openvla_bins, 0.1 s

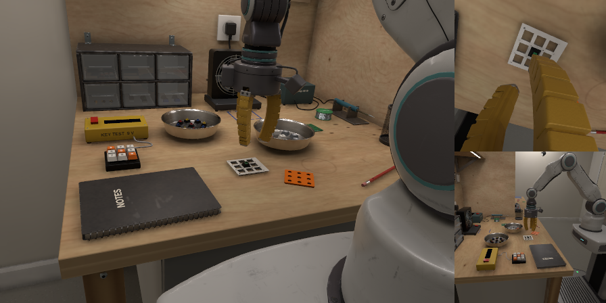R 47 -26 650, -6 92 40, 49 -32 81, 29. Camera 316, 7 -91 -42

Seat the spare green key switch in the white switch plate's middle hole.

128 128 128 128 128 128 71
